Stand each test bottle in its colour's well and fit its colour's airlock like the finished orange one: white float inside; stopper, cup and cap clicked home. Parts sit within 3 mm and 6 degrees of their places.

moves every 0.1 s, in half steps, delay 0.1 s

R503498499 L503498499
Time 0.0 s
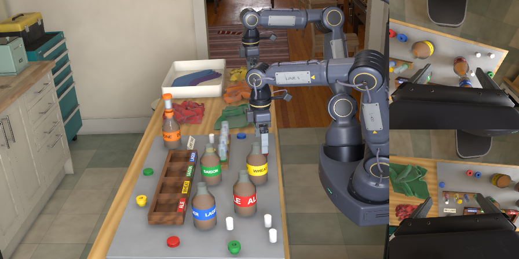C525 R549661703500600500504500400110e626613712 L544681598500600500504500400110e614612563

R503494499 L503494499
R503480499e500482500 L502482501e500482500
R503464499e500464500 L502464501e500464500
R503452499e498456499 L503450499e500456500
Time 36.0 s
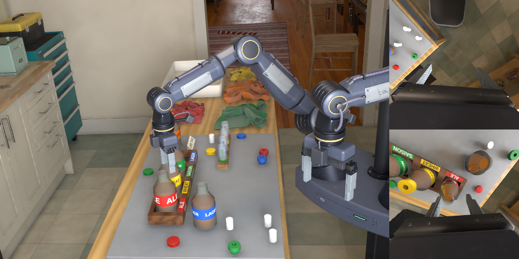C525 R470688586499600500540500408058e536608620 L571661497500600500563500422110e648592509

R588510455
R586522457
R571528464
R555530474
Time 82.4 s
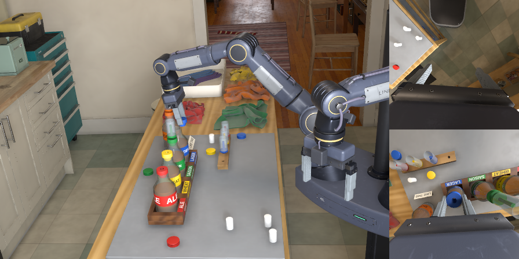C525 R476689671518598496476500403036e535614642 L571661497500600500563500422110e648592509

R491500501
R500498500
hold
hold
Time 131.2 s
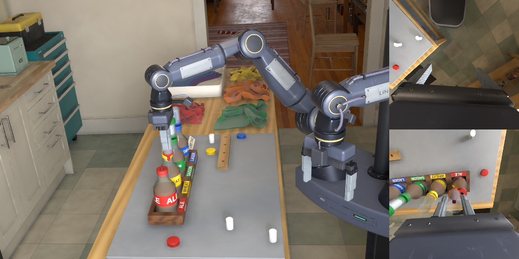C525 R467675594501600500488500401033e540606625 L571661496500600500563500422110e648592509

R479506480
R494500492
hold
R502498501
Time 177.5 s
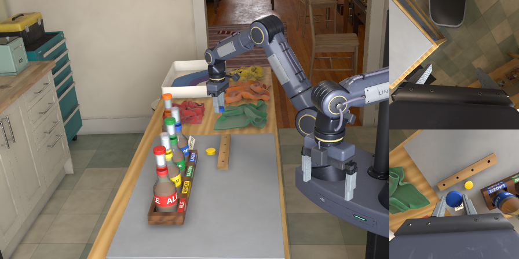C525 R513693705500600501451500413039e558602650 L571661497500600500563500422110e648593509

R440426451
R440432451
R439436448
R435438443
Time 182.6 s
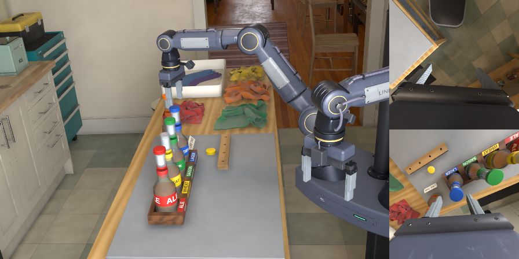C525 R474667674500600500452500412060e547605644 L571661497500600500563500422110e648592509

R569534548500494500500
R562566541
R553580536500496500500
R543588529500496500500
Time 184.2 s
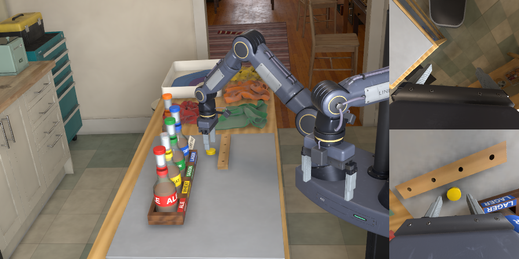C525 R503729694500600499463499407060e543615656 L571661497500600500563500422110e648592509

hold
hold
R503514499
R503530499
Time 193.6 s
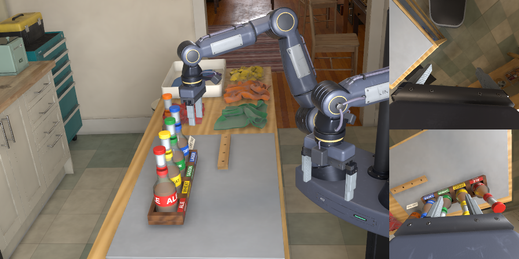C525 R493664617500600500463500407055e567593638 L571661497500600500563500422110e648592509

hold
hold
hold
hold
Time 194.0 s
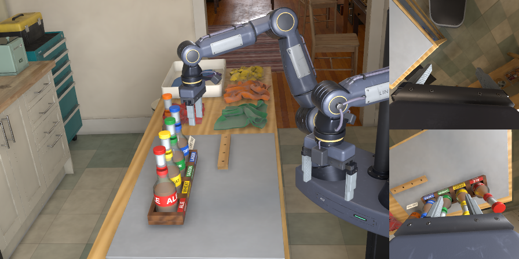C525 R493664617500600500463500407055e567593638 L571661497500600500563500422110e648592509

hold
hold
hold
hold
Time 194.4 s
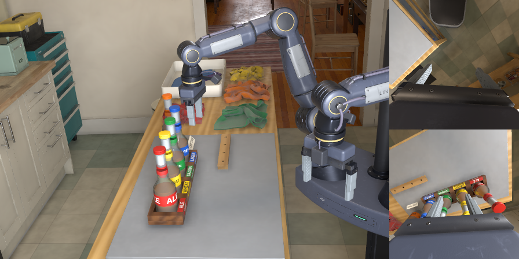C525 R493664617500600500463500407055e567593638 L571661497500600500563500422110e648592509

done
